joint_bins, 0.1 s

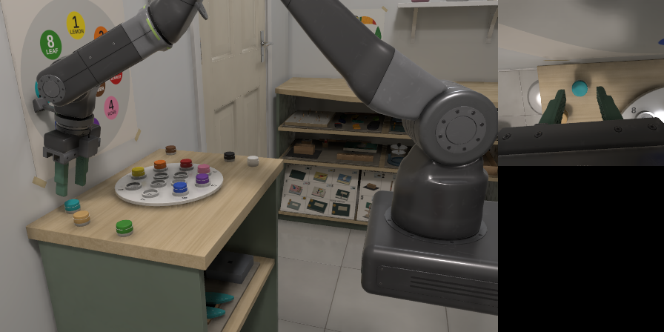R joints -15 58 59 -4 50 15, 749 103 59, 24 1 -97, 3 -100 0, 46. Torso joints 425. Base. Camera 136 750 383, 32 -89 -34, -94 -33 -3

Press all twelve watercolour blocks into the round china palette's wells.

127 131 128 128 125 129 107 128 128 128 128
